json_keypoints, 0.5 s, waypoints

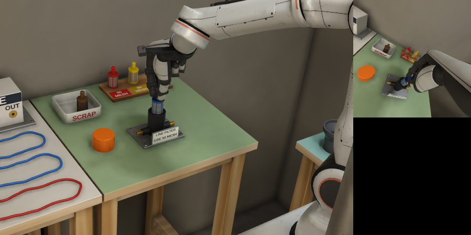R 592 122 136, 6 -4 -100, 97 -23 6, 1, tips 21 55 176, 34 79 178, 8 77 177, -14 59 86, -30 57 78. Camera -466 824 873, 68 -49 -54, -54 -84 8
{"arm": {"points": [585.2, 126.6, 256.1, 581.5, 124.2, 135.7, 602.4, 119.3, 137.1], "thumb": [20.9, 55.2, 176.4], "index": [33.7, 79.2, 178.2], "middle": [8.3, 76.7, 177.2], "ring": [-14.2, 58.7, 86.3], "little": [-30.3, 56.9, 78.3]}}

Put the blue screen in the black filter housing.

{"arm": {"points": [584.6, 126.2, 228.9, 581.6, 123.6, 108.6, 601.1, 119.0, 109.8], "thumb": [22.5, 59.1, 175.4], "index": [32.7, 75.2, 177.2], "middle": [8.3, 76.4, 177.1], "ring": [-14.2, 58.7, 85.3], "little": [-29.7, 56.8, 78.1]}}
